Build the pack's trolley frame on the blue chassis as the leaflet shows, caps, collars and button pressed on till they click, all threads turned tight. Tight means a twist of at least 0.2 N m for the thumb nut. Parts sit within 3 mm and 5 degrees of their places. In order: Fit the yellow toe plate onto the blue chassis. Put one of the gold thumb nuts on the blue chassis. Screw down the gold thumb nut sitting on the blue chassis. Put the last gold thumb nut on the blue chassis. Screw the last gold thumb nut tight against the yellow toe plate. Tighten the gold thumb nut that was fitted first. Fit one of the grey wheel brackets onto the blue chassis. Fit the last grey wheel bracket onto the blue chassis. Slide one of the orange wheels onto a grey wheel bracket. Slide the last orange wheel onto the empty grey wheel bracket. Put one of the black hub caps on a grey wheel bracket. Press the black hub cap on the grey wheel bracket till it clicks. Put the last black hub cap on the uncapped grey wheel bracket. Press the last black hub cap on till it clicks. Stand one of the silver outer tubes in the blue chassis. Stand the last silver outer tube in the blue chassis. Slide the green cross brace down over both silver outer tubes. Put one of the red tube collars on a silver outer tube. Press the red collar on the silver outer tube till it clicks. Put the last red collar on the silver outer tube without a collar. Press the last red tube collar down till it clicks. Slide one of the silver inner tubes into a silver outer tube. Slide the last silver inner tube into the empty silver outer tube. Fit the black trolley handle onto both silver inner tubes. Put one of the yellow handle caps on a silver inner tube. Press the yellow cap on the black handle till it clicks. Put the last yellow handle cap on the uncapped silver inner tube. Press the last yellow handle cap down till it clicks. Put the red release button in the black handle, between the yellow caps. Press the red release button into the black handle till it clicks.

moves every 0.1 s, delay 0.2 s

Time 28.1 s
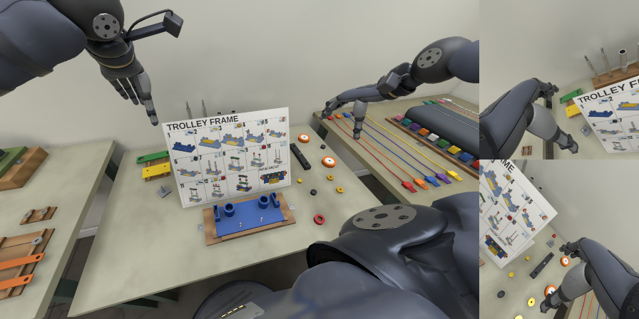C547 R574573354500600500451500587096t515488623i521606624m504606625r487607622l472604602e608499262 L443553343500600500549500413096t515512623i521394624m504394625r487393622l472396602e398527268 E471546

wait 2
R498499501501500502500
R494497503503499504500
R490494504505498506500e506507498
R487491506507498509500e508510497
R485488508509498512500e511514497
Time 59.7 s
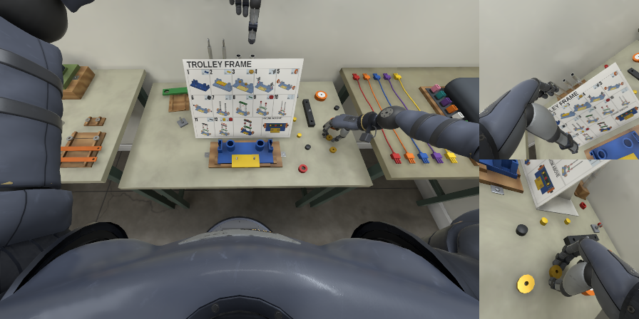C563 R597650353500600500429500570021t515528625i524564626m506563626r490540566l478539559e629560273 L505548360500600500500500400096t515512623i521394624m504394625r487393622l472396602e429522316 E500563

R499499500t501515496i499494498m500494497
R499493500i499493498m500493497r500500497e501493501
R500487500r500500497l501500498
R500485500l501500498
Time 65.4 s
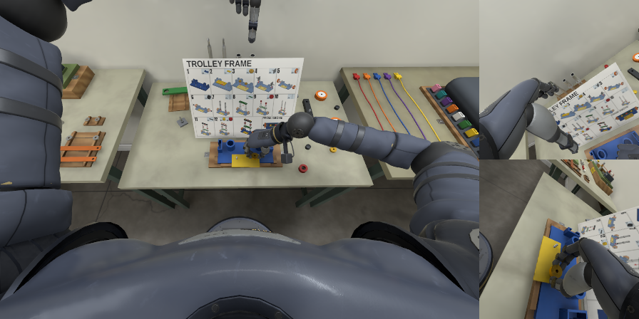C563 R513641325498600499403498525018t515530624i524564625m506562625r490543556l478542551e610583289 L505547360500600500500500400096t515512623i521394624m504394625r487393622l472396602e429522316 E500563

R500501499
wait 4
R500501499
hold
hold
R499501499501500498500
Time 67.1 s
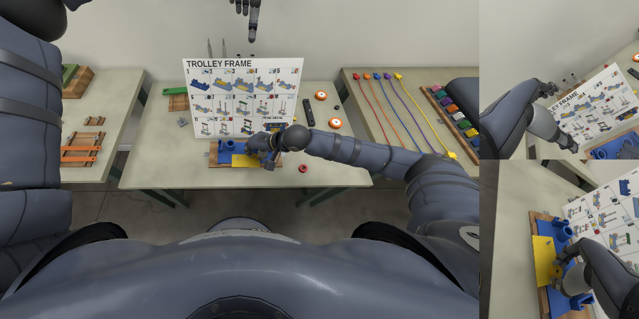C563 R513642325500600500423500564019t514530624i523564625m507563625r490543556l478542551e609589285 L505547360500600500500500400096t515512623i521394624m504394625r487393622l472396602e429522316 E500563

R500501500501521499500t500499500i500501500m500501500
R500501500500502499500t500498500i500502500m500502500
R499501500500484500500t500497500i500503500m500504500
R500501500500467500500t500496500i500504500m500504500
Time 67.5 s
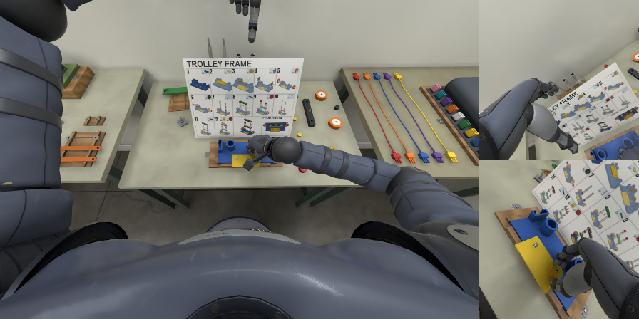C563 R513642325500600500454500589021t514528625i523565625m507564625r490543556l478542551e603599281 L505547360500600500500500400096t515512623i521394624m504394625r487393622l472396602e429522316 E500563

R500500500500456500500i500502500
R500499501500455501500i500501500m500502500e512464519
R500498501500458501500t501499500i500501500m500502500r500498504l500498503
R500498501500460501500l500499503
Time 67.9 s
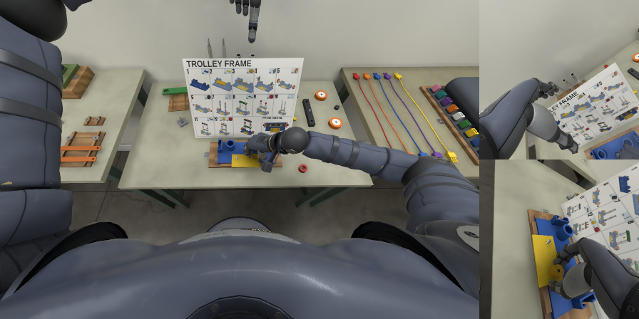C563 R513643324501600500416501554029t514524624i523568625m507568625r490543556l478542551e608591284 L505547360500600500500500400096t515512623i521394624m504394625r487393622l472396602e429522316 E500563

R500499501500460501500i501501500r500498507l501498506
R499499501500459500500r500500504l500500504
R499499500500456500500r500500504l500500503
R499499500499451500500t500502500i500499500m499499500r500499504l501499503
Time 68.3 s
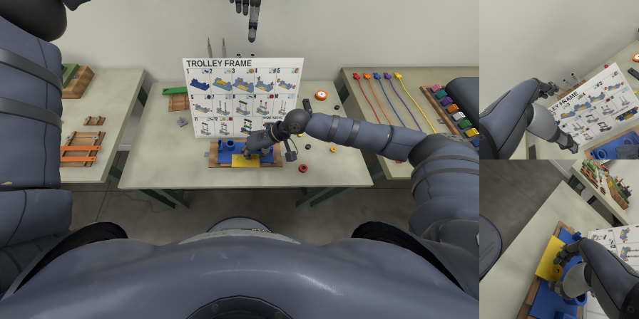C563 R513642325500600501400500497031t515524624i524569625m507570625r490541561l478540555e608580293 L505547360500600500500500400096t515512623i521394624m504394625r487393622l472396602e429522316 E500563

R500500500499448500500t500505500i500495500m499496500l501499503
R499500499500447500500t500505500e460497526
R499499499500456500500t500505500i500495500m500496500
R500499500500469500500t500502500i500499500m501500500
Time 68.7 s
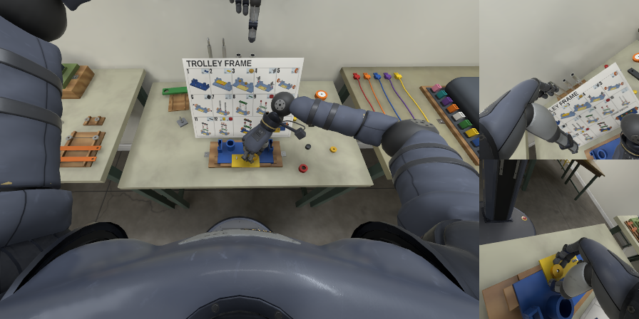C563 R513642325500600500428500431026t515527624i524567625m506567625r490540566l479539559e596580302 L505547360500600500500500400096t515512623i521394624m504394625r487393622l472396602e429522315 E500563

R500500500500489500500t501511497i499495499m500496499r500500498l500500498
R500500500500509500500t501520493i498491497m500492497r500500497
R500501499500529500500t502525491i498488496m499489496l501500497
R500500499500544499500t502522492r500500497e535501481
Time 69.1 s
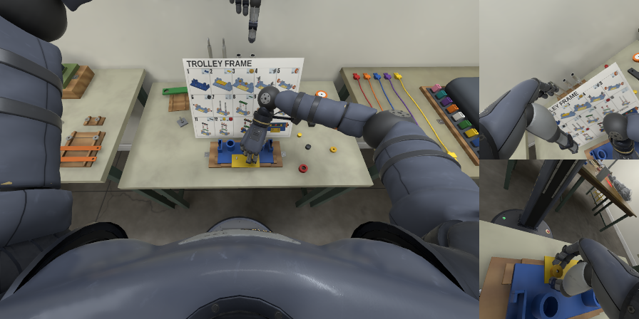C563 R513642325500600500454500411020t516530624i524564625m506565625r490540565l479539559e586579308 L505547360500600500500500400096t515512623i521394624m504394625r487393622l472396602e430522316 E500563

R500500500500551499500t502523492i498488497m499489496r500500497l501501497
R500500500501552500500r500500497
R500500500501550501500t502522492r500500497l500500498
R500500500500547501500t502520493i499490496m500491496r500500497l500500498e523505476
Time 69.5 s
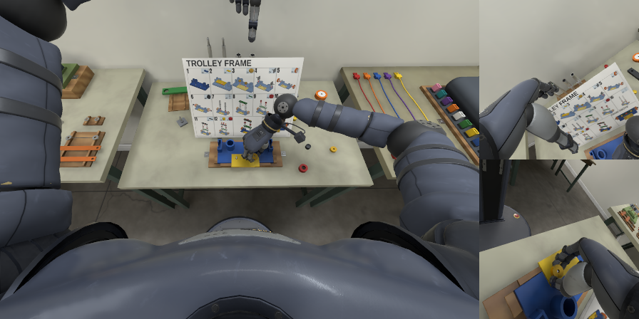C563 R513642325501600500410501457018t515531624i523563625m506564625r490540561l479540556e598580301 L505547360500600500500500400096t515512623i521394624m504394625r487393622l472396602e429522316 E500563

R499500500499546500500t501517494i499492497m500492497l500500498e514523471
R499500500500547500500t501515496i499493498m500493498r500501498l500501498e504542464
R500500501500549500500i499494498l500501498e495547464
R501500501500551500500r499501499
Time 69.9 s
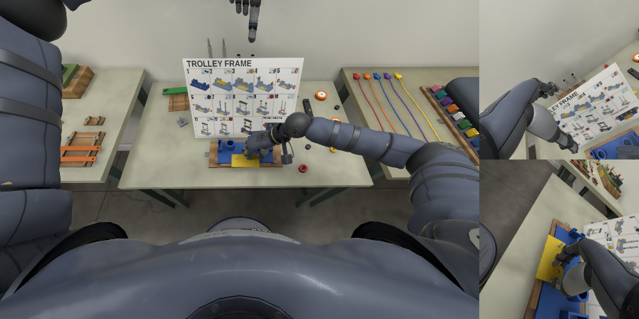C563 R513642324500600500403500526018t514530624i524562625m506564625r491540558l479540553e608584290 L505547360500600500500500400096t515512623i521394624m504394625r487393622l472396602e429522316 E500563

R501500501501549499500t501510497i499496499m500495498
R500500501501539499500t500502499i500499499m500499499r500499500l500500501
R500500501500523499500t500499500i500501500m500501500
R500500501500501499500t500498500i500502500m500502500r501500501
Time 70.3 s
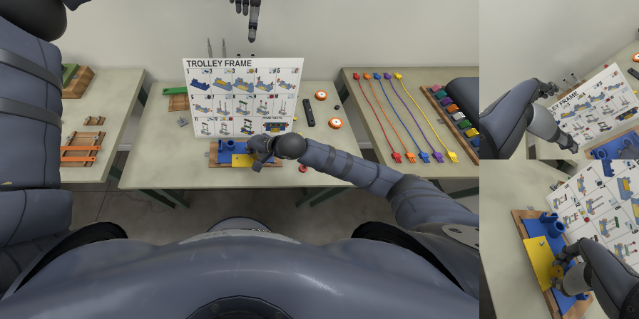C563 R513642324500600500444500583019t514530624i524563625m506565625r490541557l479541551e604602277 L505547360500600500500500400096t515512623i521394624m504394625r487393622l472396602e429522316 E500563

R500501501500480499500t500497500i500504500m500503500
R501501500500463500500t500497500i500505500m500504500
R501500500500453500500t500497499m500502500
R500499500500451501500t500498500m500501500r499500502l500499501e514463524
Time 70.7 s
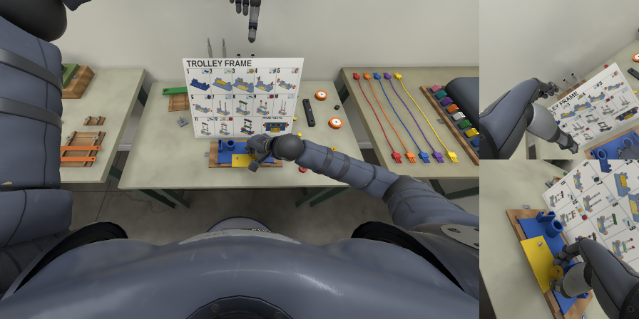C563 R513642325501600500437500578026t514526624i524566625m506567625r491541558l478541553e603603277 L505547360500600500500500400096t515512623i521394624m504394625r487393622l472396602e429522316 E500563

R499499501499453501500t501499500r499499504l500500503
R500499501499454500500i500501500m500501500l501499505
R500500500500454501500r500499503
R500500500500452501500r500500502l501498503
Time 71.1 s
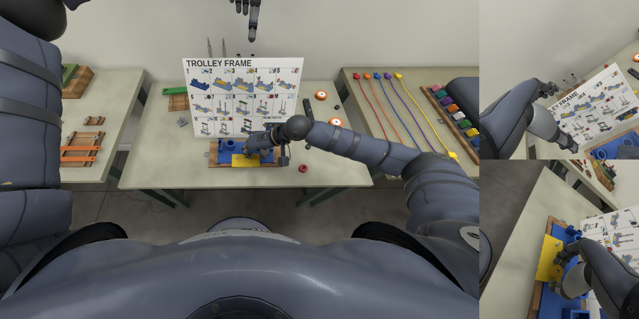C563 R513642325501600500402501518030t514524624i524569625m506569625r490540561l478540555e608589286 L505547360500600500500500400096t515512623i521394624m504394625r487393622l472396602e429522316 E500563

R499500500499450500500t501501500r500501504l500499503
R499499500499448500500t501505500i500496500m500495500
R499499500500447500500
R499499500500455500500t500504500i500496500
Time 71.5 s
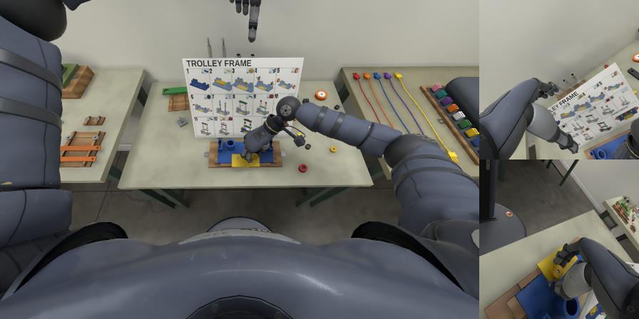C563 R513642325500600500415500448030t515524624i524570625m506570625r490540565l479539559e599586297 L505547360500600500500500400096t515512623i521394624m504394625r487393622l472396602e429522316 E500563

R500500500500467500500t500499500i500496500m500496500
R500500500500487500500t500503499i499500500m500499500l500500499
R500500500500508499500t501512497i499496499m500496498r500500498l500500498
R501500500500527499500t502522493i498492497m500492496r500500497l501500497e521501489
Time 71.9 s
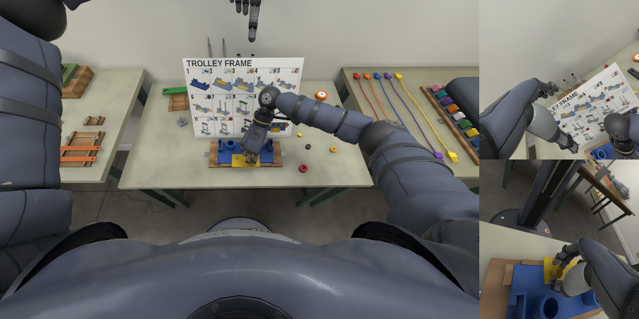C563 R513642325499600500455500411023t515527624i524565625m506565625r490540566l479539560e586585306 L505547360500600500500500400096t515512623i521394624m504394625r487393622l472396602e430522315 E500563

R501500500500542500500t502524492i499489497m500490496
R501500499500550500500i498487496m500489496r500500497l501501497
R500500499501553500500t504522492r500500497
R500500500501553500500l500500498
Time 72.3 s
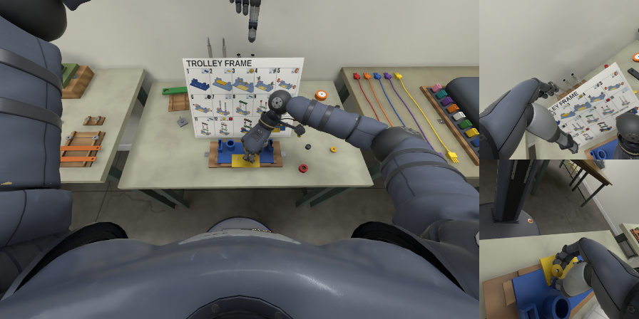C563 R513642325500600500422500438018t514531623i524565625m506563624r490540563l479539557e593586301 L505547360500600500500500400096t515512623i521394624m504394625r487393622l472396602e429522315 E500563

R500500499500551501500t506522492r500500497l500500498e525509470
R499500499500550501500e513528463
R500500499500550500500t505521493i499489497m499491496r500501497l500501498e501539461
R500500499500551500500t505519494i499490497m499492497r500501497l500501498
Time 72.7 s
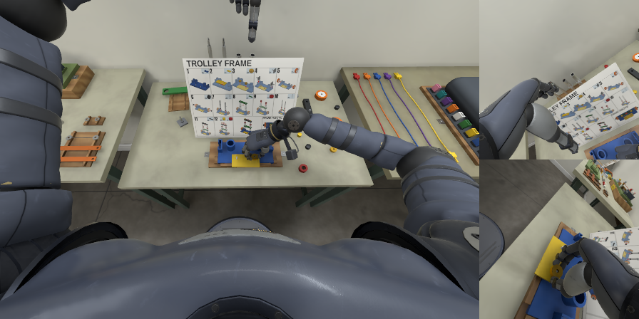C563 R513642325500600500400500510017t514531624i523564625m507562624r490540560l479540554e606588289 L505547360500600500500500400096t515512623i521394624m504394625r487393622l472396602e429522316 E500563

R500500500501552499500t505518494
R500500500501547499500t503510497i499495498m500496498r500500499
R499500500501536500500t500501500i499500500m501500500r500499501l500499501
R499500500501523500500t499499500i500501500m501502500
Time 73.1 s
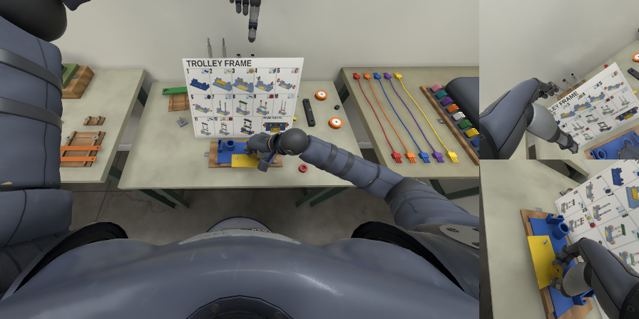C563 R513642325500600500434501575018t514531624i524564625m506562624r490541557l479541552e604603276 L505547360500600500500500400096t515512623i521394624m504394625r487393622l472396602e429522316 E500563

R500500500500511500500t500498500i500503500m500503500
R500500500500503499500t501497500i500504500m500504500r500500501
Ri500504500m500504500
Rt500498500i500501500
